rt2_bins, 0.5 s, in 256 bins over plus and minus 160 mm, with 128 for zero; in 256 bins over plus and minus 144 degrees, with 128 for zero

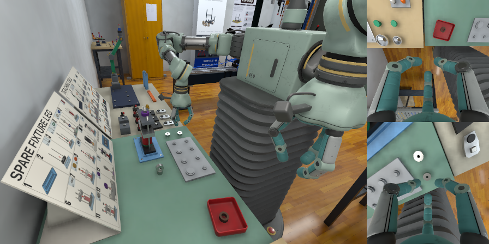R 353 -175 79, 0 0 -100, -87 -49 0, 34, tips 0 -25 146, 22 13 147, -22 13 146. L 339 355 290, -1 0 -100, 49 -87 0, 29, tips 0 23 146, 20 -11 146, -20 -11 146. Base. Camera 630 490 505, -35 -79 -51, -92 38 4

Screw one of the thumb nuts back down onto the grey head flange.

0 128 129 125 128 128 128 194 128 128 128 128 128 128 128 128 128 128 128 128 128 128 128 203 128 128 128 128 128 128 128 128 128 128 128 128
